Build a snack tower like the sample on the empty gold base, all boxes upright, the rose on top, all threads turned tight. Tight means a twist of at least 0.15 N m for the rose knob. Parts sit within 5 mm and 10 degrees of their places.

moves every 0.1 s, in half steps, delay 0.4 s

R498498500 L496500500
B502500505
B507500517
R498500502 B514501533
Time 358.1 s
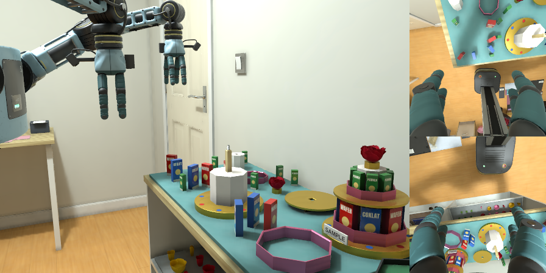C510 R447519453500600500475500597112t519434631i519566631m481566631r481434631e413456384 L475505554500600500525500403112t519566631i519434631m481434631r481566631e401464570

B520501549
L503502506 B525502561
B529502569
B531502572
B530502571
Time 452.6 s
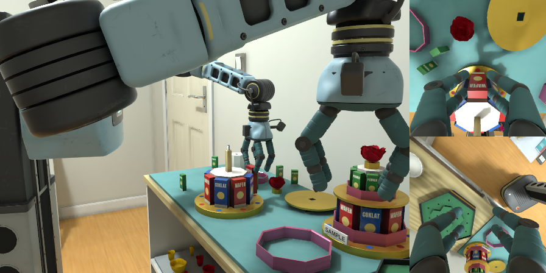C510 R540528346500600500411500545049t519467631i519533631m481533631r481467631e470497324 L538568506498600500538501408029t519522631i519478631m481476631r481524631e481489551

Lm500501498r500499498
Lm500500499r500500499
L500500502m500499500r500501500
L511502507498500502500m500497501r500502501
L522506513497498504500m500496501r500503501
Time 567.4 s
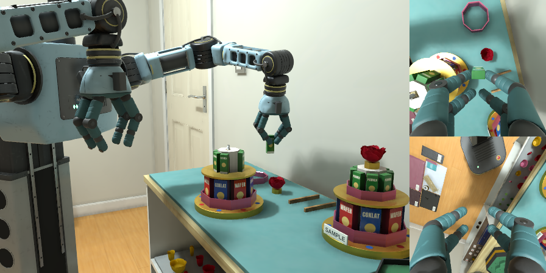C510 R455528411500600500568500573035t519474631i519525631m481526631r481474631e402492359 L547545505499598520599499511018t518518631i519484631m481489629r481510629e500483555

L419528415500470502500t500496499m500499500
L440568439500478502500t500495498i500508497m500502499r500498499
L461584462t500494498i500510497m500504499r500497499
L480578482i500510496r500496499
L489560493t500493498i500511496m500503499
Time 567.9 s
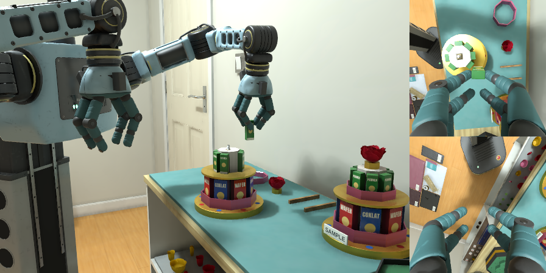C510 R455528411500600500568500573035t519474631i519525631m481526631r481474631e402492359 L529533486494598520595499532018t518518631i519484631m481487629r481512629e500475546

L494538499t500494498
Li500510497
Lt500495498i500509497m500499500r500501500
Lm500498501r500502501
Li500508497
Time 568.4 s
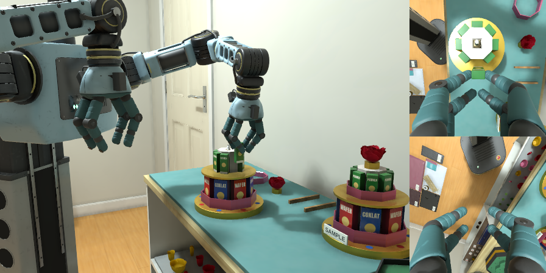C510 R455528411500600500568500573035t519474631i519525631m481526631r481474631e402492359 L523548479492598519592500539017t518517631i519484631m481491628r481508628e502480540

Li500509497m500500501
Lt500494498i500510496m500502499r500499499
Lr500498499
L500498502m500501499
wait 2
L498500502
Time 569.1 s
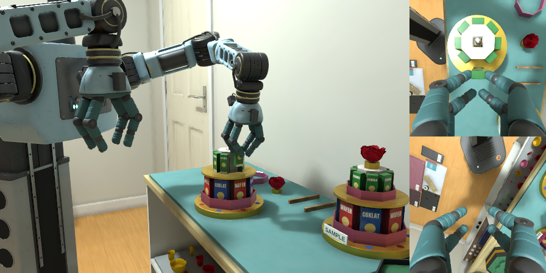C510 R455528411500600500568500573035t519474631i519525631m481526631r481474631e402492359 L523549479492598519592500539017t518518631i519484631m481491628r481509628e502480540

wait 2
L497510504498498502500
L495520507499496504500
L493528509
L495528509
L495522507500500502500
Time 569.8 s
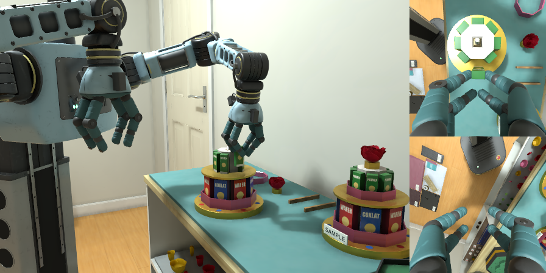C510 R455528411500600500568500573035t519474631i519525631m481526631r481474631e402492359 L523549479492598519592500539017t518518631i519484631m481491628r481508628e502481540

L497516504t500495499i500508497m500501500
L498508502t500498500i500503499m500501500
Lt500501500i500499500m500499500r500501500
Lt500503500i500497500m500496500r500503500
Lt500505500i500495500m500494501r500506501
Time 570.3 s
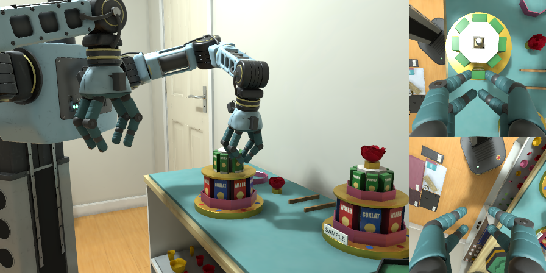C510 R455528411500600500568500573035t519474631i519525631m481526631r481474631e402492359 L522554480490598519591502541017t518518631i519484631m481491628r481508628e503483541

Lt500507500i500492500m500488502r500513502
Lt500504500i500494500m500488503r500513503
Lm500490502r500510502
L498500500r500506501
L503502490504502498500m500497501r500504501
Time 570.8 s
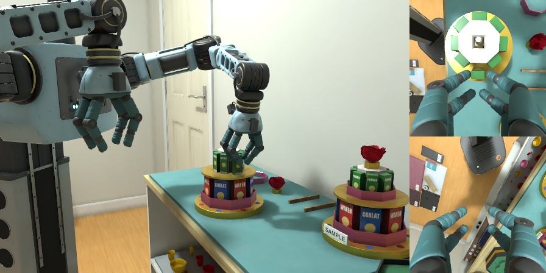C510 R455528411500600500568500573035t519474631i519525631m481526631r481474631e402492359 L523555481489598519591502541026t518522631i519480631m481488628r481511628e503483540

L507504479506504497500m500498501
L514508470510504501500
L520512467512502503500m500499500
L530520478517500504500
L535524494517500504500
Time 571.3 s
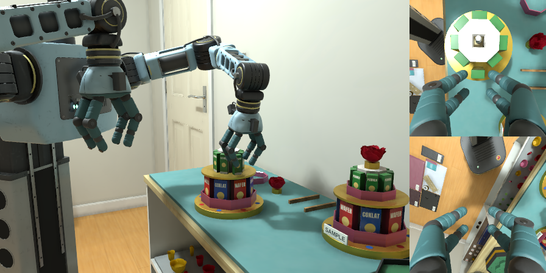C510 R455528411500600500568500573035t519474631i519525631m481526631r481474631e402492359 L523555480490598520592501540034t518525631i519475631m481476631r481524631e503483540

L528522513513500504500
L515516526
L502508532
L494502533
L491500529
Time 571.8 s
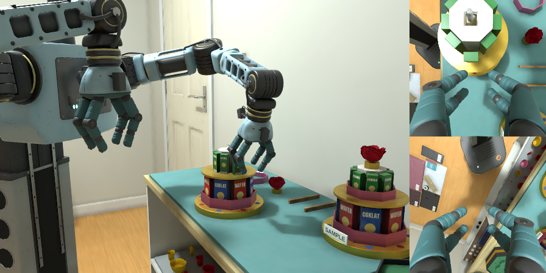C510 R455529411500600500568500573035t519474631i519525631m481526631r481474631e402492359 L528559475487595529592500539034t518525631i519475631m481475631r481525631e503487528

L491498525
L492500519
L494498515
hold
hold
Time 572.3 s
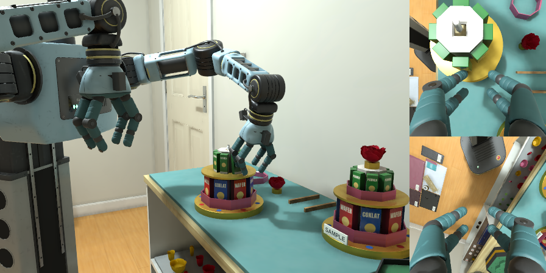C510 R455528411500600500568500573035t519474631i519525631m481526631r481474631e402492359 L529560481487594531592500539034t518525631i519475631m481475631r481525631e504488531

hold
hold
L501494494
L504486485
L507462475498502498500
L511436474496500497500t500506500i500494500m500494500r500506500
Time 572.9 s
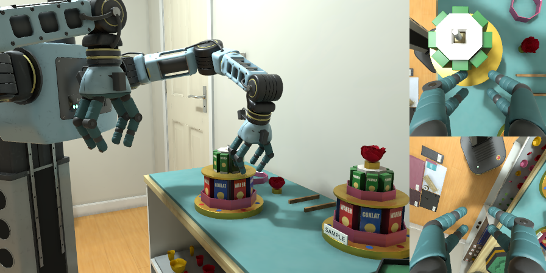C510 R455528411500600500568500573035t519474631i519525631m481526631r481474631e402492359 L528560483487594531592500539034t518525631i519475631m481475631r481525631e504487533

L513416488494494497500t500518500i500482500m500482500r500518500
L518410514491484495500t500529500i500471500m500471500r500529500e493458523
L521430560489472495500t500530500i500469500m500469500r500532500
L525456602489464493500
L524488632489460493500i500488499m500488499r500512499
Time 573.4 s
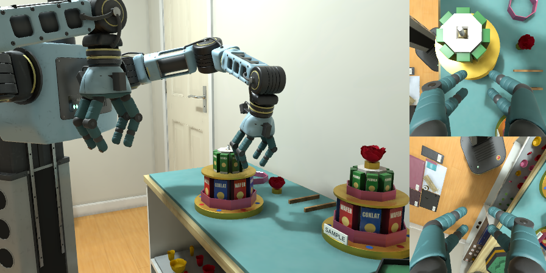C510 R455529411500600500568500573035t519474631i519525631m481526631r481474631e402492359 L530554479488595530592500539040t518528631i519472631m481472631r481527631e503486530

L522508646489458493500
L520524649489458493500
L516532647491458493500
L516536645491458491500
L516538643493458491500
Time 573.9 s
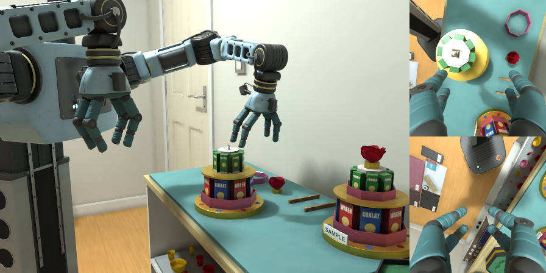C510 R455528411500600500568500573035t519474631i519525631m481526631r481474631e402492359 L535544497487597519580499559106t518562631i519439631m481439631r481561632e500480550

L516540643493456489500e442530602
L515544641493456489500
L515554635493458489500
L514566629495458489500
L512586617497458488500
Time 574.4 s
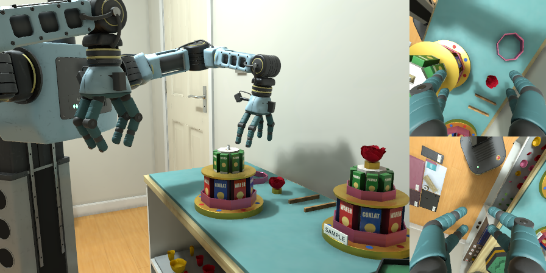C510 R455528411500600500568500573035t519474631i519525631m481526631r481474631e402492359 L538550523488599509562500579107t518562631i519439631m481438631r481562631e493484571

L510598601498458486500
L507602576499462488500
L502596550499468488500e486532516
L499578526499478492500e495524507
L499558512499488494500
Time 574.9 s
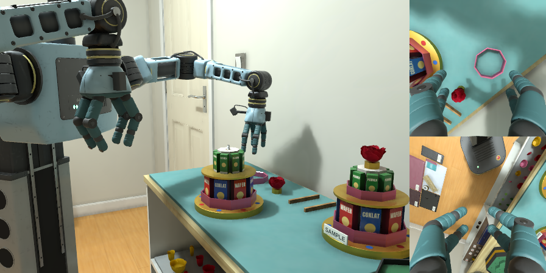C510 R455528411500600500568500573035t519474631i519525631m481526631r481474631e402492359 L541563549494600501536501593107t518562631i519438631m481438631r481562631e481492588

L499534504
hold
hold
hold
hold
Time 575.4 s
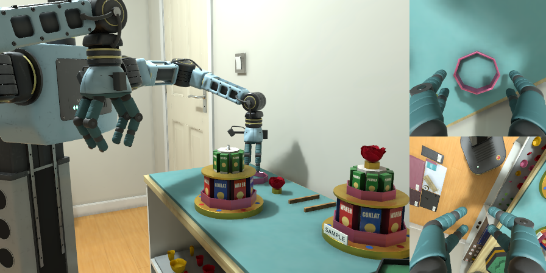C510 R455528411500600500568500573035t519474631i519525631m481526631r481474631e402492359 L542581558500600500518500598107t518562631i519438631m481438631r481562631e478499591

hold
hold
L498498498
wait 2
L495508495
L495518493
L495532493
L496538497
L496536499
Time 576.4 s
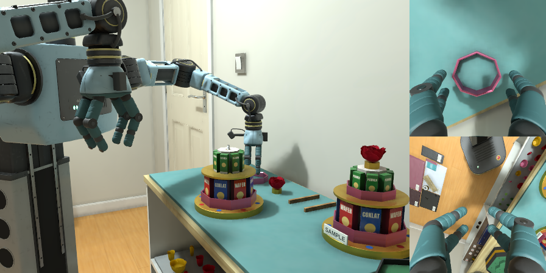C510 R455528411500600500568500573035t519474631i519525631m481526631r481474631e402492359 L542582558500600500518500598107t518562631i519438631m481438631r481562631e478499591

L498528500t500496500i500505500m500505500r500496500
L498518500
Lt500496500i500505500m500505500r500496500
Lt500496500i500504500m500504500r500496500
L498500500t500496500i500504500m500504500r500496500
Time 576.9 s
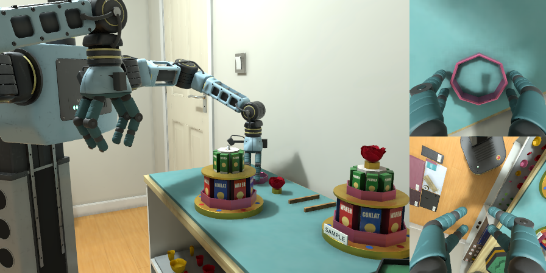C510 R455528411500600500568500573035t519474631i519525631m481526631r481474631e402492359 L542589557500600500518500598105t518561631i519439631m481439631r481561631e480500589

Lt500496500r500496500
Lt500499500r500499500
Li500502500m500502500r500499500
hold
L498494500
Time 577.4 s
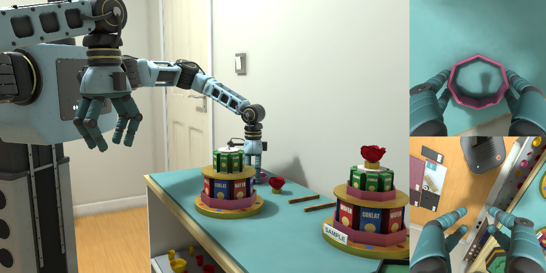C510 R455528411500600500568500573035t519474631i519525631m481526631r481474631e402492359 L542590557500600500518500598091t518554631i519446631m481446631r481554631e481500589

L498486500i500501500
L496462497500502500500
L495432493500506500500
L490402481500514500500
L484380466500522500500
L473374447500526500500
L465376428500528500500
L457388409500530500500
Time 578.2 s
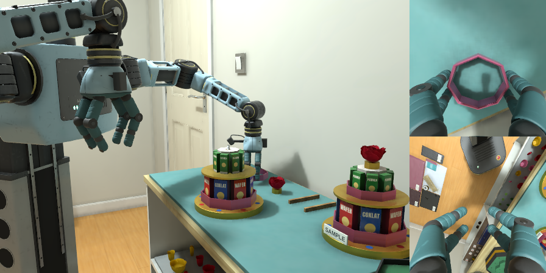C510 R455528411500600500568500573035t519474631i519525631m481526631r481474631e402492359 L541585557500600500519500598091t518554631i519447631m481447631r481555631e479500590

L451400395500530502500
L446412386500530502500
L443420380500530502500e540462463
L441426376500530502500e545454454
L440430374498530502500
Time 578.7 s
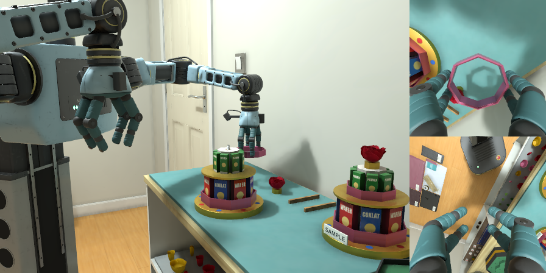C510 R455528411500600500568500573035t519474631i519525631m481526631r481474631e402492359 L537562546501600500535500594091t518554631i519447631m481447631r481555631e476497592

L440438372498530502500
L438448369498530500500
L443472376498528500500
L449504395498526500500
L462530424498520502500
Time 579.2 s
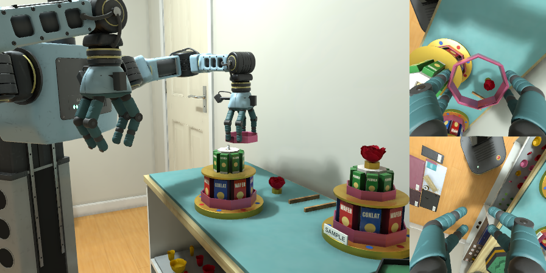C510 R455528411500600500568500573035t519474631i519525631m481526631r481474631e402492359 L527546522501600500554499584091t518554631i519447631m481447631r481554631e483490585

L476544455
L487540477
hold
hold
hold
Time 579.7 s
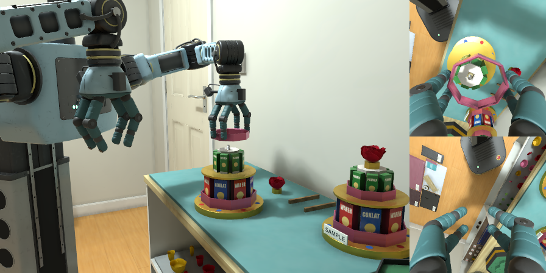C510 R455528411500600500568500573035t519474631i519525631m481526631r481474631e402492359 L517541500501600500568499573091t518554631i519447631m481447631r481554631e492484572

hold
hold
hold
L498500502
hold
L498500502
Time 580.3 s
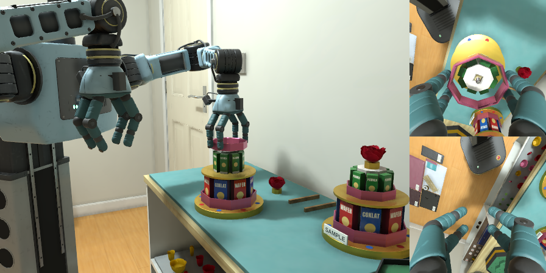C510 R455528411500600500568500573035t519474631i519525631m481526631r481474631e402492359 L515547497500600500570500572091t518554631i519447631m481447631r481554631e494485570

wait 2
L500506500
L500514500500502500500
L500518500
L498516500
L498514502
L496514502
L498514502
L498512500
